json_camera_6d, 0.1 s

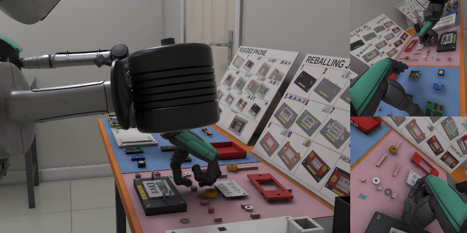R 40 150 861, -8 98 20, 99 5 17, 5, tips 18 32 106, 18 62 108, 7 43 74, -10 40 66, -21 39 59. L -66 13 1099, 7 99 -8, -79 11 60, 96, tips 15 12 123, 21 -106 124, 4 -106 125, -13 -107 122, -28 -104 102. Base. Camera 335, 0 -98 -21
{"right": {"position": [0.040, 0.150, 0.861], "rotation": [-0.153, -0.208, 0.966, 0.985, 0.047, 0.166], "gripper": 0.005, "thumb": [0.018, 0.032, 0.106], "index": [0.018, 0.062, 0.108], "middle": [0.007, 0.043, 0.074], "ring": [-0.010, 0.040, 0.066], "little": [-0.021, 0.039, 0.059]}, "left": {"position": [-0.066, 0.013, 1.099], "rotation": [-0.608, -0.017, -0.794, -0.791, 0.107, 0.603], "gripper": 0.096, "thumb": [0.015, 0.012, 0.123], "index": [0.021, -0.106, 0.124], "middle": [0.004, -0.106, 0.125], "ring": [-0.013, -0.107, 0.122], "little": [-0.028, -0.104, 0.102]}, "base": [0.000, 0.000, 0.000]}

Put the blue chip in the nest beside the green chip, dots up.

{"right": {"position": [0.041, 0.154, 0.862], "rotation": [-0.155, -0.208, 0.966, 0.985, 0.046, 0.168], "gripper": 0.005, "thumb": [0.018, 0.032, 0.106], "index": [0.018, 0.061, 0.107], "middle": [0.007, 0.044, 0.073], "ring": [-0.010, 0.040, 0.067], "little": [-0.021, 0.039, 0.059]}, "left": {"position": [-0.066, 0.013, 1.099], "rotation": [-0.608, -0.017, -0.794, -0.791, 0.107, 0.603], "gripper": 0.096, "thumb": [0.015, 0.012, 0.123], "index": [0.021, -0.106, 0.124], "middle": [0.004, -0.106, 0.125], "ring": [-0.013, -0.107, 0.122], "little": [-0.028, -0.104, 0.102]}, "base": [0.000, 0.000, 0.000]}
